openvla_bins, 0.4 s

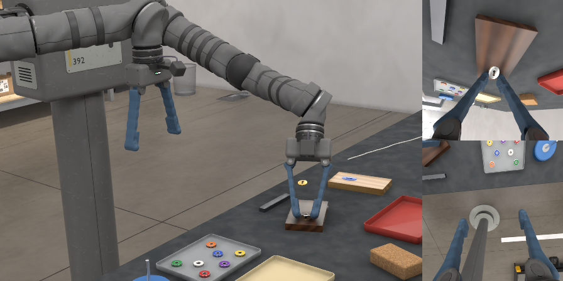R -123 -8 1379, 4 96 28, -58 26 -77, 124. L 205 155 1404, -9 96 -26, 97 3 -24, 20. Camera 591, -4 -96 -28

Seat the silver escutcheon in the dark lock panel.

128 128 128 128 128 128 255 127 127 129 125 128 129 50
